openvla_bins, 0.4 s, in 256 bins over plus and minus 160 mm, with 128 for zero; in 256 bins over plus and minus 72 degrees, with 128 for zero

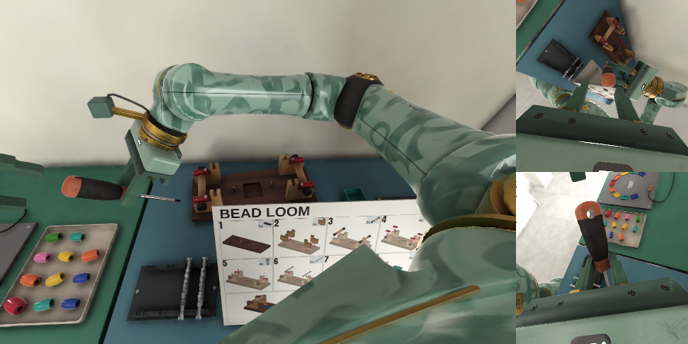R -233 35 403, -61 73 31, -51 -66 55, 27. L -317 21 305, 56 25 79, 59 -79 -17, 48. Base. Head -31 50. Camera 608, 0 -64 -77

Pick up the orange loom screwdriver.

122 129 125 128 128 128 0 132 124 131 128 128 127 110 128 128 128 128 128
